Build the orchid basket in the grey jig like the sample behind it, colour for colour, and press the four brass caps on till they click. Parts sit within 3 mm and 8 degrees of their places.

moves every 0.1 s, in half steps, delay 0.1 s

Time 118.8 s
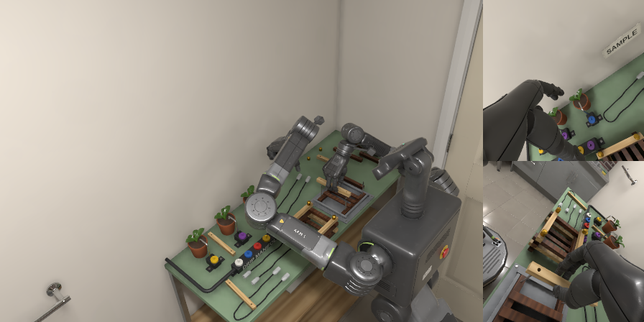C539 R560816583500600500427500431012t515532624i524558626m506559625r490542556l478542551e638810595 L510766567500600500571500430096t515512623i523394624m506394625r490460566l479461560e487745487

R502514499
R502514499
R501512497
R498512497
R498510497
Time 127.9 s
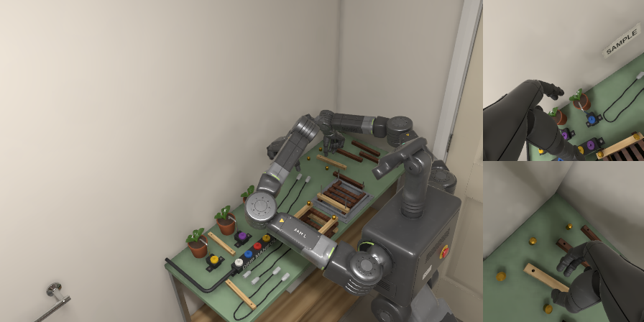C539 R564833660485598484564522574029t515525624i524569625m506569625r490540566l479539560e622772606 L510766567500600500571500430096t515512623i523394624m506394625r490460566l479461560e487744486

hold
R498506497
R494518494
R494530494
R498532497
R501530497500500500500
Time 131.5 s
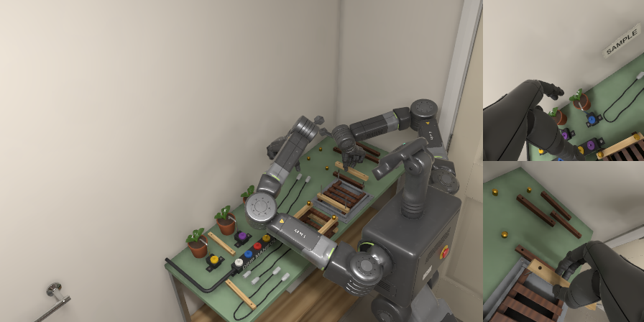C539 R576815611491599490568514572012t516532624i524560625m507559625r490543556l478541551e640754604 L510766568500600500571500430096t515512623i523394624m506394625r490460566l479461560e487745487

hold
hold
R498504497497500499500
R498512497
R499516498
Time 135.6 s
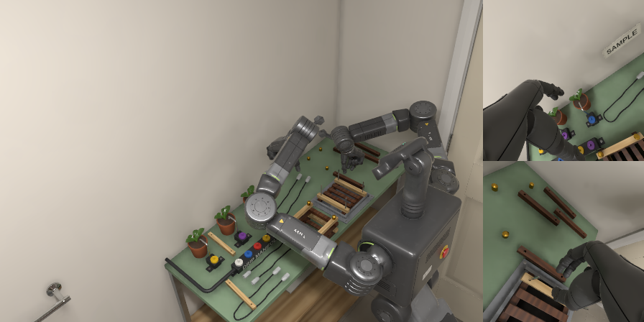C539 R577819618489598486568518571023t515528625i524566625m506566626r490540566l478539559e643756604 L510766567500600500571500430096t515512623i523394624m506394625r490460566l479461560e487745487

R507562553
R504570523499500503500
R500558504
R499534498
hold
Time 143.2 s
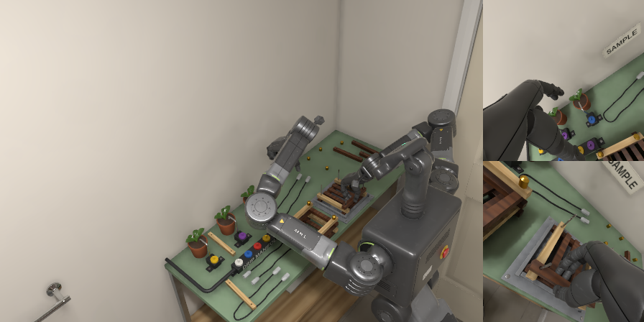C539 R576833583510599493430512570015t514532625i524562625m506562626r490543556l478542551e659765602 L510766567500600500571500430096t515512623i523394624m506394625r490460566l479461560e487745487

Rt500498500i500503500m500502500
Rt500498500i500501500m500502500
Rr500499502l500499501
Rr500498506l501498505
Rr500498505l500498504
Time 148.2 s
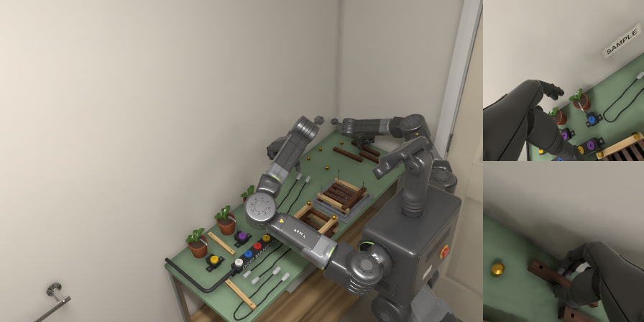C539 R606844680509599508574488566014t515533625i524562626m506563625r490540566l479539559e636771606 L510766567500600500571500430096t515512623i523394624m506394625r490460566l479461560e487745487

Rt500502499i500498499m501500500
R501500497t501508497i499496498m500497498r500500499l500500499
Rt502515495i498493497m500494497r500500497l500500497
Rt502518494i498491497m499492497l501500497
Rr500500497
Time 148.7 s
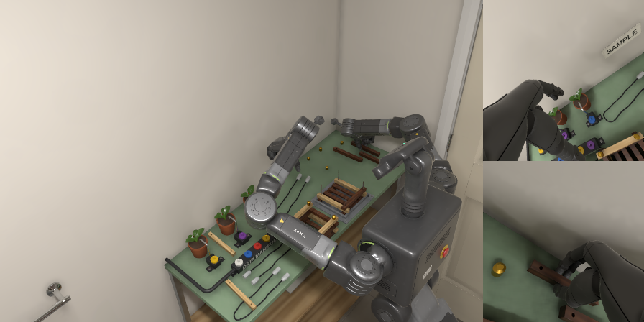C539 R606844679509599508574488566011t515534624i524561625m507562625r491540564l478539558e636771606 L510766567500600500571500430096t515512623i523394624m506394625r490460566l479461560e487745487

Rt502515495m499493497r500500497l501501498
R501496497t502513496i499493498m500494498l500500498
R501484497t502512496m500495498r499500497l500500498
R501468497502498499500t502511497i499494498r499500497l500500498
R493454488502490499500t502510497m500496498l500501498
R482448469500476500500r500501498l500501498
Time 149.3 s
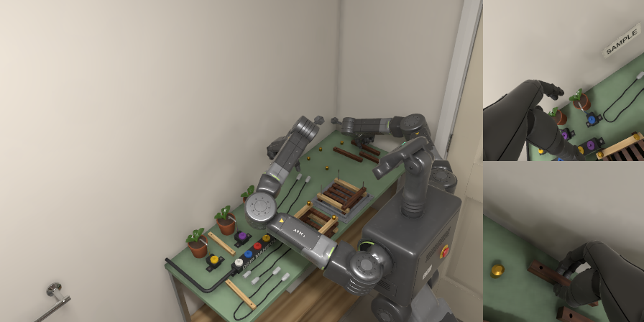C539 R606842680509599508574488567011t515535624i523561626m506562625r490540559l479540554e637770606 L510766568500600500571500430096t515512623i523394624m506394625r490460566l479461560e487745487

R469452449500466500500t501510497i500495498r500501498l500501498
R458460434500460500500
R452468428498460501500t501509497r500501499l500501499
R451472426498460501500i499495499e535482492 Le501502502
R451472426500460500500r500502499
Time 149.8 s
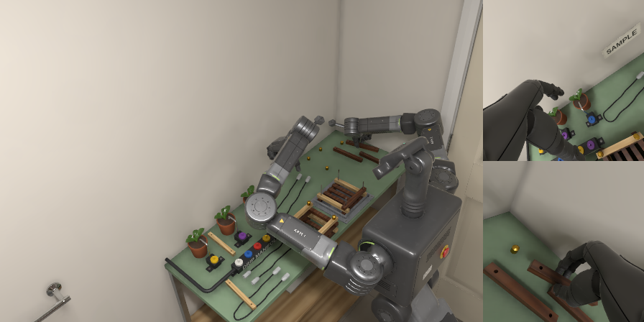C539 R598831668507599510553488584011t515534624i524560625m507562625r490541557l478541551e648765605 L510766567500600500571500430096t515512623i523394624m506394625r490460566l479461560e487745487

R452472424500458500500
R453470425497460499500
R452470424497460499500
R451472426500460500500e513490495
R451472426500458500500e513486495
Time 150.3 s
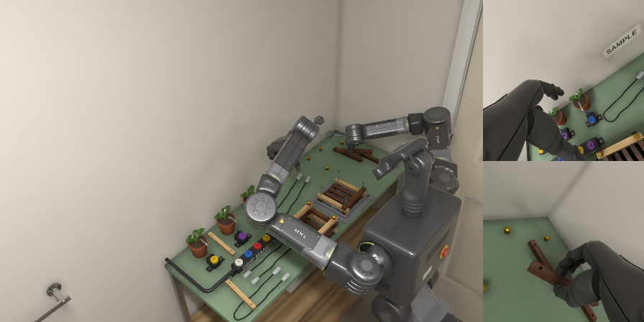C539 R586825650503599511520488597012t515534624i524560626m507562625r490543556l478542551e655762603 L510766567500600500571500430096t515512623i523394624m506394625r490460566l479461560e487745487

R451472426498458501500
R451470426497460499500
R451470425498460501500
R451470425500458500500
R452472424500458500500e493484499
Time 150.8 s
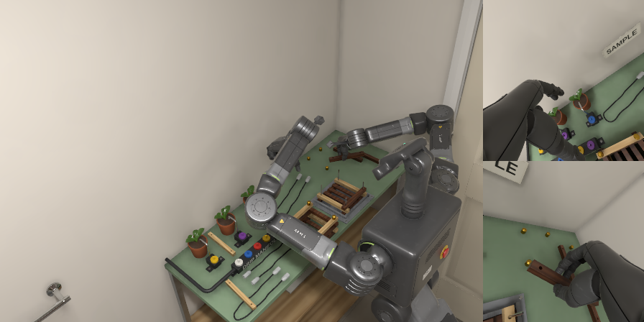C539 R573819632499599511486489598012t515534624i524560626m507562625r490543556l478542551e656760602 L510766567500600500571500430096t515512623i523394624m506394625r490460566l479461560e487745487

R453472425500460500500
R451470426498460501500
R452470428498460501500
R453478430498458501500
R457494432499460498500
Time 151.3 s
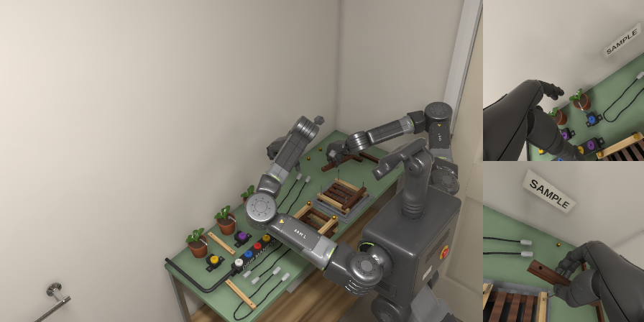C539 R561812614495599510452489587012t515534624i524560626m507562625r490543556l478542551e653757602 L510766567500600500571500430096t515512623i523394624m506394625r490460566l479461560e487745487

R467512450499468498500e484494504
R482526471500478500500
R494526490
R502516496498496501500
hold
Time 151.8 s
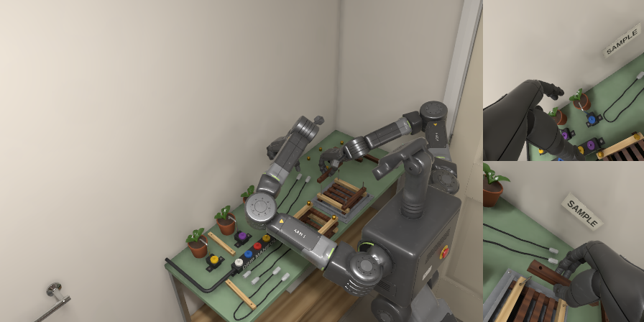C539 R554815604494599509433489574012t515534624i524560626m507562625r490543556l478542551e649756603 L510766567500600500571500430096t515512623i523394624m506394625r490460566l479461560e487745487

R501498497
hold
hold
R499502498
R499508498498498501500
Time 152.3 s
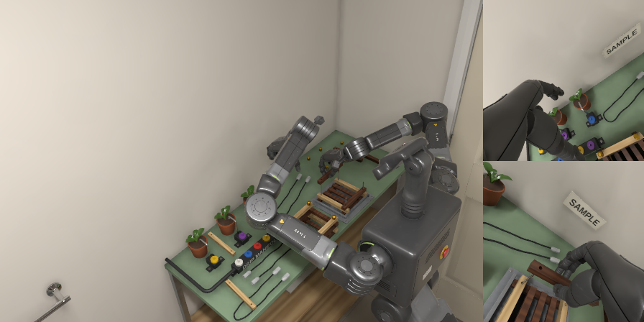C539 R554816604493599508433490573012t515534624i524560626m507562625r490543556l478542551e650757603 L510766567500600500571500430096t515512623i523394624m506394625r490460566l479461560e487745487

R501512497
R501512497
R501512497
R501512497
R501512497
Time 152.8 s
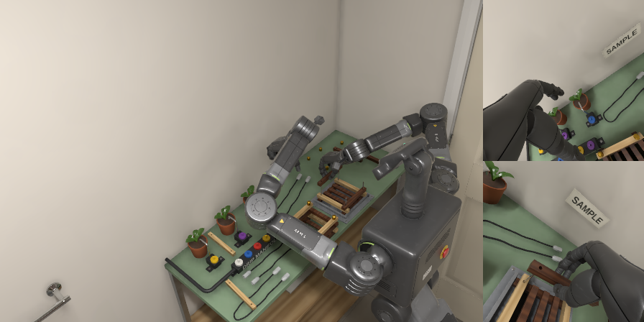C539 R554820604493600507432490573012t515534624i524560626m507562625r490543556l478542551e650759604 L510766567500600500571500430096t515512623i523394624m506394625r490460566l479461560e487745487

R500510496
R500506496
hold
Rt502509498
hold
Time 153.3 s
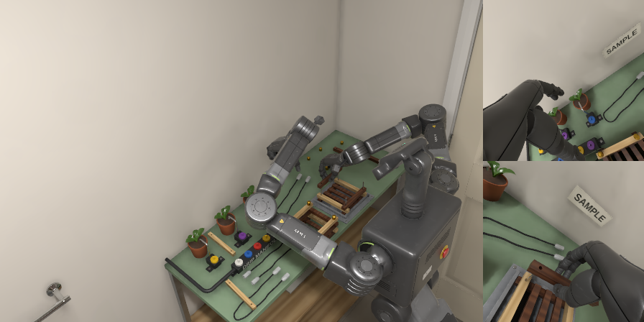C539 R554822604493600507432490573012t515534624i524560626m507562625r490543556l478542551e650760604 L510766567500600500571500430096t515512623i523394624m506394625r490460566l479461560e487745487

hold
R499504498
R499514498
R501528497
R501536497
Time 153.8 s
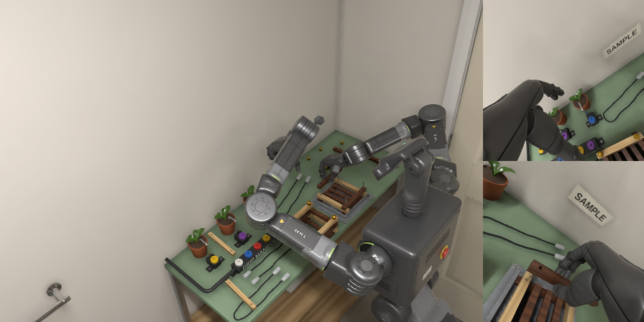C539 R554823604493600507432490573012t515534625i524560626m507561625r490543556l478542551e649760604 L510766567500600500571500430096t515512623i523394624m506394625r490460566l479461560e487745487

R501542497
R499540498t501507498i499496499m499497499
R499530498t500502500i500499500m500499500
R501518497t500499500i500501500m500501500e494502501
R501508497t500499500i500501500m500501500
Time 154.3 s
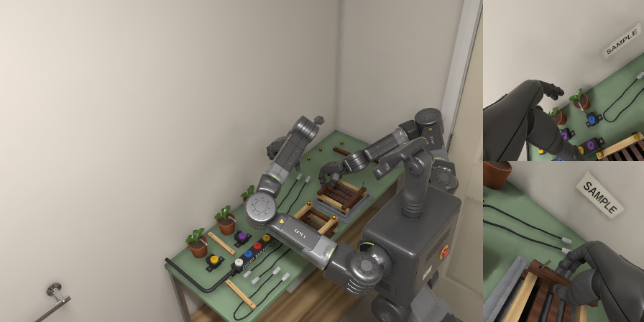C539 R554833604493600507432490573013t515533625i524561626m506562625r490543556l478542551e648765605 L510766567500600500571500430096t515512623i523394624m506394625r490460566l479461560e487745487

Rt500498500i500502500m500502500
Rt500498500i500503500m500503500
Rt500498500
Rt500498500m500501500r500499502l500500502
Rm500499500r500498506l501498505
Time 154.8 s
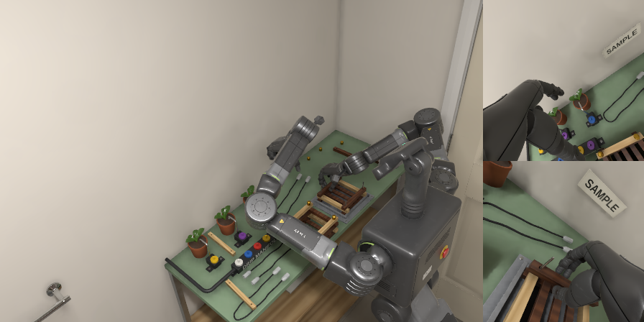C539 R554834604493600507432490573019t515530625i524564626m506565625r490543556l478542551e647764605 L510766567500600500571500430096t515512623i523394624m506394625r490460566l479461560e487745487

Rt500499499r500499504l501497504
R500492496r500499503l501498505
R500482496r500498503l500500503
R501470497t500495500i500504499m500505500r500498504l500500503
R499464498499502498500
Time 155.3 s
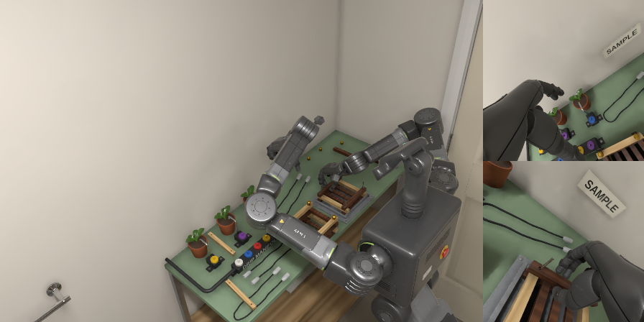C539 R554833604493600507432490573020t515529624i524565626m506564625r490540562l479539557e647764605 L510766567500600500571500430096t515512623i523394624m506394625r490460566l479461560e487745487

R499454498499504498500r500500502
R499440498500510500500t500499500r500501501
R503428501500518500500r500501501
R505420509497526499500l500500501e495460496
R511432524497534499500
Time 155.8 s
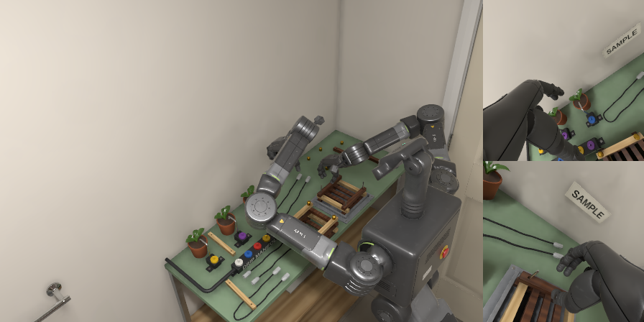C539 R554821604494600507437491577029t515525624i524569625m506569625r490540565l478539559e648759604 L510766567500600500571500430096t515512623i523394624m506394625r490460566l479461560e487745487

R519460542497538499500
R526494554497540499500
R529512564497540499500
R530520566497540499500
R530522566499540498500
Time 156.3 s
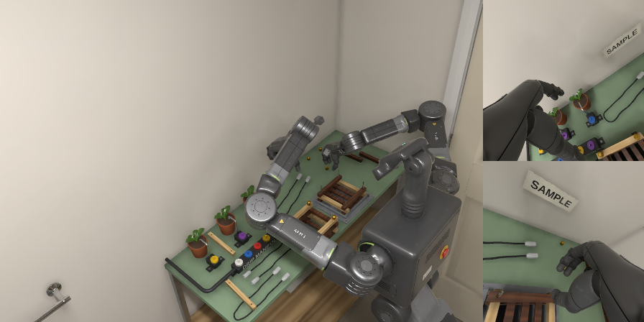C539 R560814617496600505467494594029t515525624i524569625m506569625r490540566l478539560e648757604 L510766568500600500571500430096t515512623i523394624m506394625r490460566l479461560e487745487

R530522566500540500500e497506502
R530524566500540500500e492504502
R530522566497540499500
R530522566497540499500
R531522567497542499500
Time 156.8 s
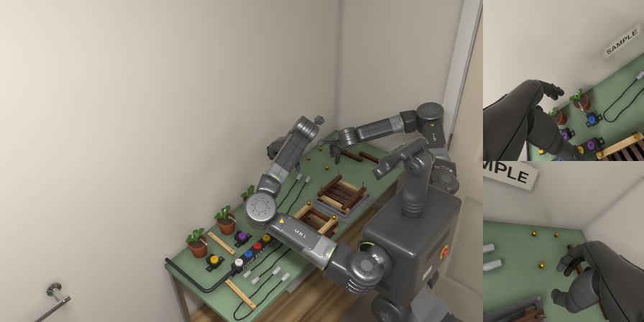C539 R568820634498600504501496600029t515525624i524569625m506569625r490540566l478539560e646759604 L510766567500600500571500430096t515512623i523394624m506394625r490460566l479461560e487745487

R531524567499542498500
R530522566500540500500
R530522566500540500500e474510503
R530522566497540499500e468506504
R530522566497540499500
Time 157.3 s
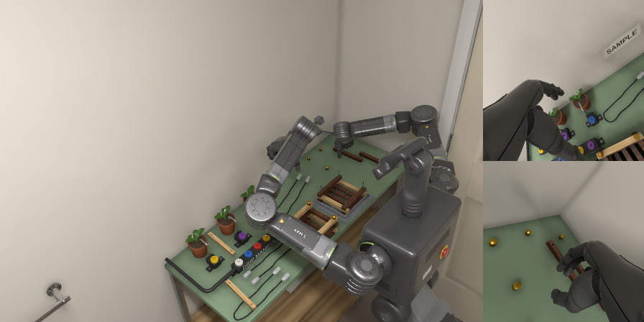C539 R575826650499600503533498595029t515525624i524569625m506569625r490540566l478539560e642761605 L510766567500600500571500430096t515512623i523394624m506394625r490460566l479461560e487745487

R530522566497540499500
R530522566500540500500
R526518559500536500500
R522514547500530500500
R515508531500518500500
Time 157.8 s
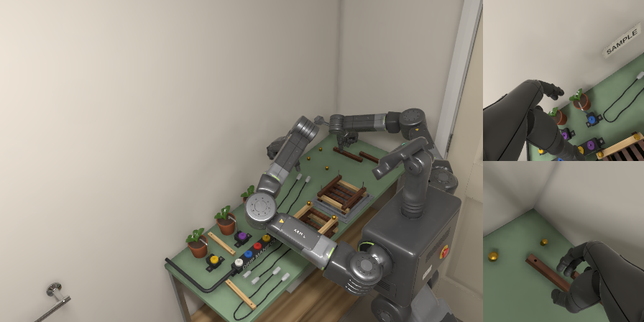C539 R583833668500600500564500577029t515525624i524569625m506569625r490540566l478539560e631766606 L510766567500600500571500430096t515512623i523394624m506394625r490460566l479461560e487745487

R507502512500508500500
R503498501
hold
hold
R499506498502500499500
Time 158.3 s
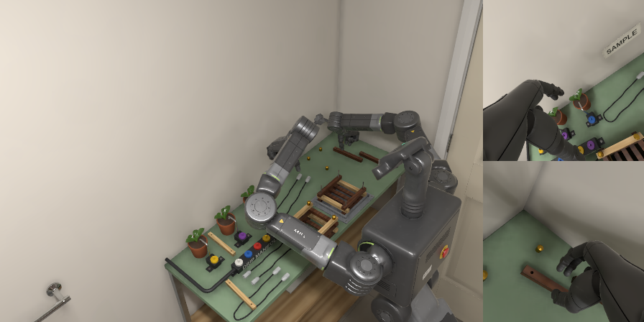C539 R584834671500600500569500573029t515525624i524569625m506569625r490540566l478539560e629767606 L510766567500600500571500430096t515512623i523394624m506394625r490460566l479461560e487745487

R497518499
R497528499
R499532498t500503500i500499500m500498500
R501530497t500505500i500497500m500495500e490508499
R502524496e493508499
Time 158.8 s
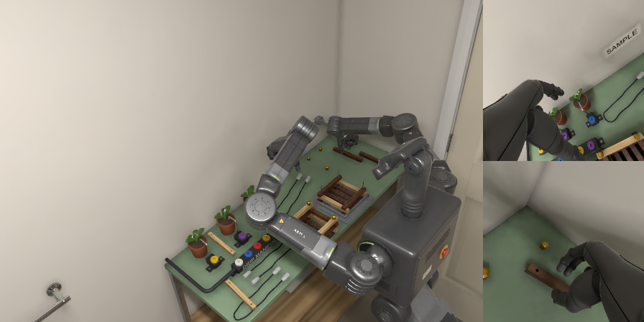C539 R584840671500600500569500573027t515526624i524568625m506568625r490540566l478539560e628769606 L510766567500600500571500430096t515512623i523394624m506394625r490460566l479461560e487745487

R501514497t500504500i500497500m500495500
R500510496t500504500i500497500m500495500
Ri500497500m500495500
Rt500504500i500497500m500495500
Rt500499500i500497501m500501500
